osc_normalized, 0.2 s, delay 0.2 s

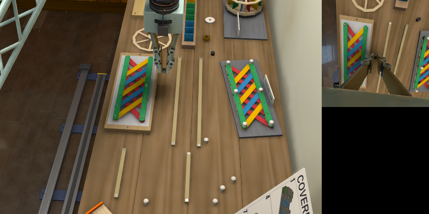R 471 739 95, 0 -1 -100, 100 0 0, 12. Camera 554 -377 1079, -6 68 -73, 100 8 0

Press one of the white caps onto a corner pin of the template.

[-0.123, 0.237, -0.019, 0.000, 0.000, 0.000, 1.00]
